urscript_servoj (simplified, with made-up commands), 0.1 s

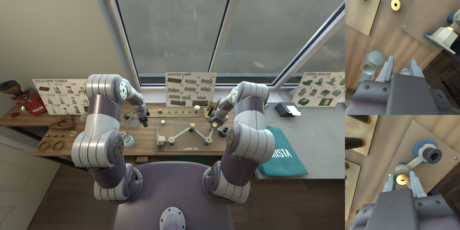R joints 17 31 37 84 -1 27 34, 444 -308 95, 0 -1 -100, -77 -64 0, 38. L joints 0 22 33 95 0 31 -69, 436 189 150, -1 0 -100, -93 -36 1, 44. Torso joints 789. Base. Head 0 54. Camera 16 -1 825, 58 0 -81, 0 -100 0
right: servoj([0.2981, 0.5466, 0.6485, 1.4627, -0.0144, 0.4788, 0.5947])
right: rq_move(151)
left: servoj([0.0027, 0.3891, 0.5726, 1.6552, 0.0036, 0.5323, -1.2119])
left: rq_move(134)
set_torso([0.789])
set_base([0.000, 0.000, 0.0000])
set_head([-0.0012, 0.9476])

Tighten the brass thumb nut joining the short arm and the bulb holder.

right: servoj([0.2975, 0.5498, 0.6440, 1.4638, -0.0160, 0.4817, 0.1071])
